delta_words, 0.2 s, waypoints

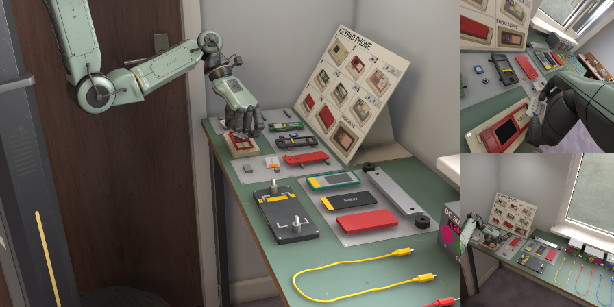R 10 618 1330, -4 100 -4, 63 -1 -78, 25, tips 22 26 129, 23 87 131, 8 53 80, -13 50 72. Camera 667, -2 45 89, 100 4 0

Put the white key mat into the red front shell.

R left 1 down 1 away 6 cw 9 close 15t500503499i501496499m500500500r500499501
